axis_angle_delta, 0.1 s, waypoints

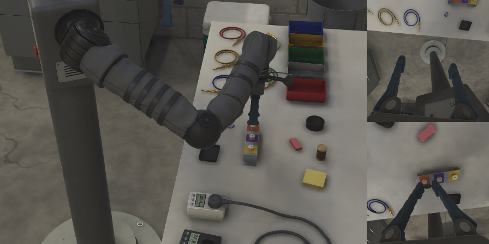R 516 -270 85, -1 -1 -100, -43 -90 1, 23. L 340 -17 346, 0 0 -100, -51 -86 0, 124. Camera -94 -1564 1250, 22 74 -64, 95 -30 -1

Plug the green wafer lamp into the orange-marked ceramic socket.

right position: 0.3 1.0 -0.8; rotation: 0.45 -0.75 -0.49 0.8; gripper: 0.0
left position: 0.0 0.0 0.0; rotation: -0.92 0.34 -0.21 0.1
